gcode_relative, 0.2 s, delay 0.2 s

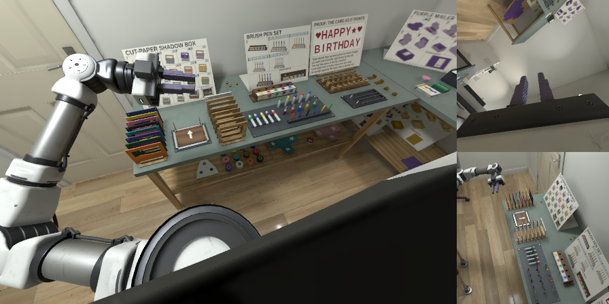R 621 -59 400, -25 -96 -15, 89 -29 36, 22. Base. Camera 238 -24 642, 54 -19 -82, -33 -94 0

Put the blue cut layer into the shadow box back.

G91 G1 X26.3 Y-1.5 Z-1.3 A-9.0 B13.5 C7.7 S21.9
